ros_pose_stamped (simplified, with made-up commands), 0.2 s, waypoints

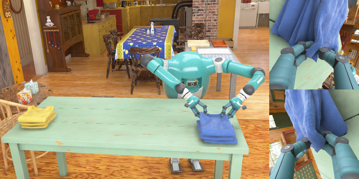R 650 -28 858, 56 57 -60, -40 -44 -80, 0, tips 0 -5 142, 12 11 146, -12 6 144. L 665 83 851, 27 -75 -61, 21 -57 79, 0, tips 0 7 143, 12 -7 145, -12 -6 145. Base. Camera 2243 -514 1661, -94 3 -35, 5 100 -4
right_pose: {position: {x: 0.6501, y: -0.0281, z: 0.8576}, orientation: {x: -0.831, y: 0.330, z: -0.176, w: 0.412}}
right_gripper: {position: 0.0000}
right_thumb: {thumb_x: 0.0000, thumb_y: -0.0049, thumb_z: 0.1419}
right_index: {index_x: 0.0115, index_y: 0.0107, index_z: 0.1458}
right_middle: {middle_x: -0.0115, middle_y: 0.0055, middle_z: 0.1439}
left_pose: {position: {x: 0.6648, y: 0.0832, z: 0.8506}, orientation: {x: 0.883, y: 0.158, z: 0.076, w: 0.436}}
left_gripper: {position: 0.0000}
left_thumb: {thumb_x: 0.0000, thumb_y: 0.0074, thumb_z: 0.1428}
left_index: {index_x: 0.0115, index_y: -0.0074, index_z: 0.1449}
left_middle: {middle_x: -0.0115, middle_y: -0.0057, middle_z: 0.1447}
base: {forward: 0.0000, left: 0.0000, turn_left: 0.000}

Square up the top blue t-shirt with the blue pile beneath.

right_pose: {position: {x: 0.6472, y: -0.0334, z: 0.8576}, orientation: {x: -0.831, y: 0.330, z: -0.176, w: 0.412}}
right_thumb: {thumb_x: 0.0000, thumb_y: 0.0091, thumb_z: 0.1344}
right_index: {index_x: 0.0115, index_y: -0.0049, index_z: 0.1391}
right_middle: {middle_x: -0.0115, middle_y: -0.0050, middle_z: 0.1387}
left_pose: {position: {x: 0.6647, y: 0.0846, z: 0.8496}, orientation: {x: 0.883, y: 0.158, z: 0.076, w: 0.436}}
left_thumb: {thumb_x: 0.0000, thumb_y: -0.0096, thumb_z: 0.1337}
left_index: {index_x: 0.0115, index_y: 0.0062, index_z: 0.1387}
left_middle: {middle_x: -0.0115, middle_y: 0.0067, middle_z: 0.1392}
base: {forward: 0.0000, left: -0.0002, turn_left: 0.000}
